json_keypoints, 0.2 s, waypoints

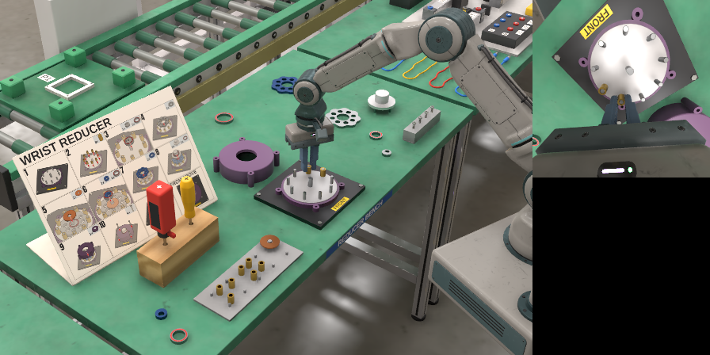R 580 266 50, 0 0 -100, 17 98 0, 13. Base. Camera -707 1141 1152, 70 -41 -59, -51 -86 0
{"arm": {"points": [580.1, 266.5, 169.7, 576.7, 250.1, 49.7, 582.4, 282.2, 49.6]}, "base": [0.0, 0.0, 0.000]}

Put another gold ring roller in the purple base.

{"arm": {"points": [580.4, 266.2, 169.3, 576.6, 244.6, 49.4, 584.1, 286.6, 49.2]}}
